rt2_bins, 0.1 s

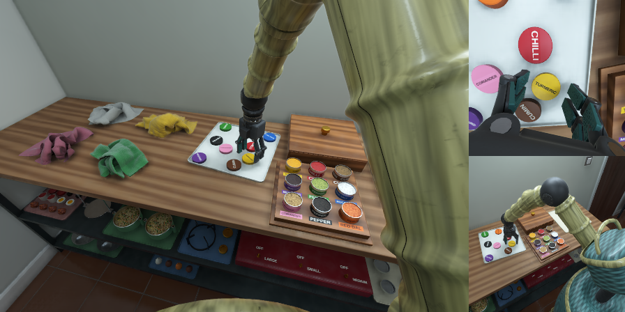R 752 -47 863, 0 0 -100, -66 -75 0, 72. Base. Head 1 41. Camera 134 1 1383, 75 2 -66, 2 -100 0

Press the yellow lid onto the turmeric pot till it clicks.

0 128 128 125 128 128 128 91 128 128 128 128 128
